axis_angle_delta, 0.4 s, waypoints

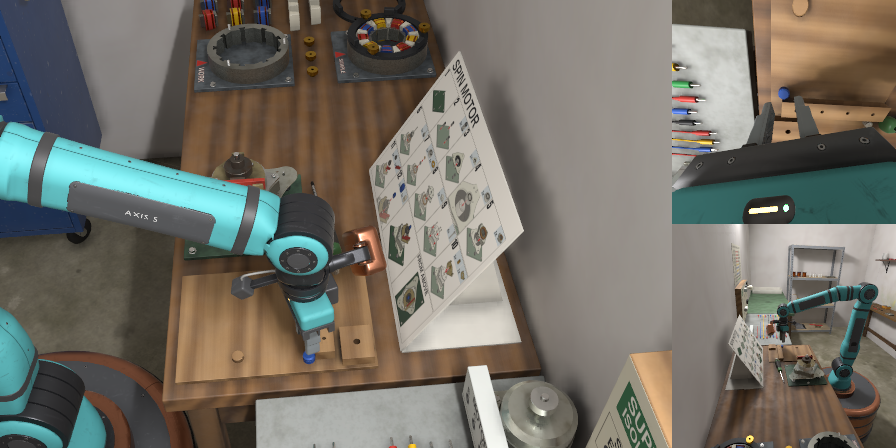R 482 -232 869, 0 0 -100, 9 100 0, 29. Camera 233 -841 1801, 30 62 -73, 89 -46 -1

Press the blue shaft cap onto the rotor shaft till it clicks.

position: 0.0 -0.1 -1.8; rotation: -0.96 -0.23 0.14 0.4
